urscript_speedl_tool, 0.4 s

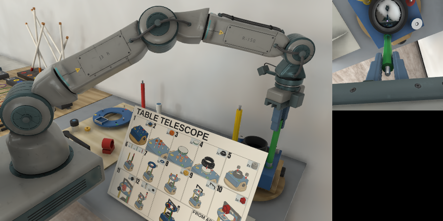R 332 373 648, 0 100 0, 82 0 58, 18. Base. Camera 619, 0 45 89, 100 -1 0

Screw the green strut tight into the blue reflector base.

speedl(in_tool([-0.001, 0.001, 0.000, 0.03, -0.01, 2.00]), a=5)
rq_move(234)
set_base([0.000, 0.000, 0.000])
